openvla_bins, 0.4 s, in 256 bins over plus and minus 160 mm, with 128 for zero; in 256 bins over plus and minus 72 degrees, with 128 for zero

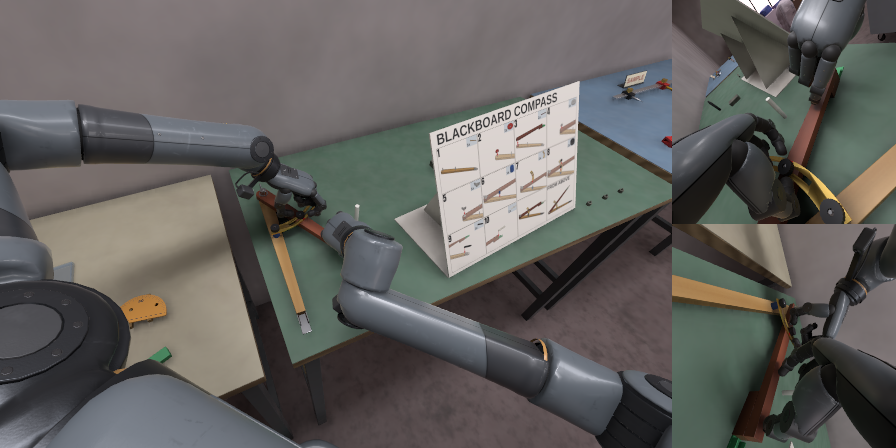R 33 45 656, 34 24 91, -70 -59 41, 35, tips 17 11 123, 27 82 125, 6 44 75, -13 40 67. L -82 -22 732, -2 67 74, -98 15 -16, 16, tips 17 -24 108, 26 -69 109, 6 -44 75, -13 -40 66. Base. Head 25 49. Camera 571, 0 -66 -75

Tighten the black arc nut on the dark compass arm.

128 128 128 128 128 128 94 128 128 128 128 128 128 128 128 128 128 128 128 126 128 128 128 103 98 44 128 128 128 128 128 128 128 128 128 128 128 128 128 128 128 128 128
